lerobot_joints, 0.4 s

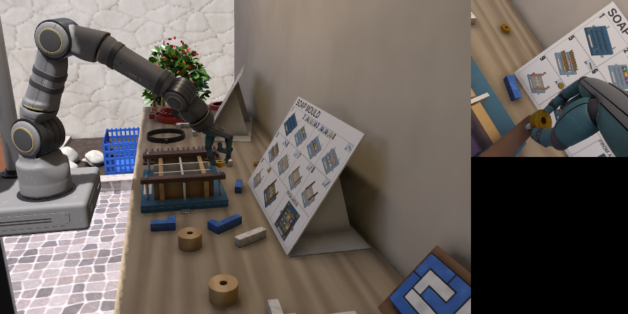R joints 29 15 12 106 32 32 -56, 523 -83 122, 0 0 -100, 97 25 0, 13, tips 13 22 104, 13 57 105, 5 38 53. Torso joints 534. Base. Camera 367 -1142 490, 17 93 -32, 98 -18 0
{"j1.pos": 29.5, "j2.pos": 15.2, "j3.pos": 12.3, "j4.pos": 105.6, "j5.pos": 31.6, "j6.pos": 31.7, "j7.pos": -56.0, "grip.pos": 16, "thumb_x.pos": 12.5, "thumb_y.pos": 21.8, "thumb_z.pos": 104.1, "index_x.pos": 13.5, "index_y.pos": 57.0, "index_z.pos": 104.8, "middle_x.pos": 5.3, "middle_y.pos": 37.5, "middle_z.pos": 52.5, "t1.pos": 533.9, "forward.pos": 0.0, "left.pos": 0.0, "turn_left.pos": 0.0}

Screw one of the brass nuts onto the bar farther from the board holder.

{"j1.pos": 29.8, "j2.pos": 15.9, "j3.pos": 12.7, "j4.pos": 106.5, "j5.pos": 32.5, "j6.pos": 30.3, "j7.pos": -57.3, "grip.pos": 0, "thumb_x.pos": 14.7, "thumb_y.pos": 36.6, "thumb_z.pos": 100.1, "index_x.pos": 15.1, "index_y.pos": 42.6, "index_z.pos": 100.7, "middle_x.pos": 5.3, "middle_y.pos": 37.5, "middle_z.pos": 52.4, "t1.pos": 533.9, "forward.pos": 0.0, "left.pos": 0.1, "turn_left.pos": 0.0}
